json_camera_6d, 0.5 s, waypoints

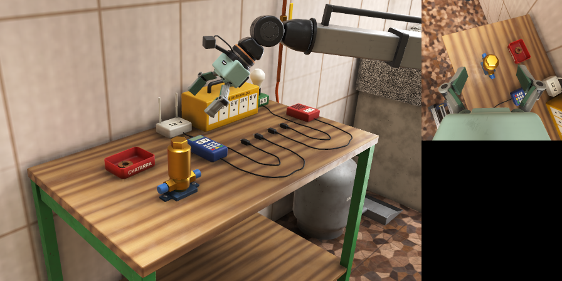R -28 -88 1043, -68 71 16, -39 -54 74, 96. Camera 602, 2 -91 -42
{"arm": {"position": [-0.028, -0.088, 1.043], "rotation": [-0.616, -0.446, -0.649, -0.391, -0.543, 0.743], "gripper": 0.096}}

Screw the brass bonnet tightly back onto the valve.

{"done": true}
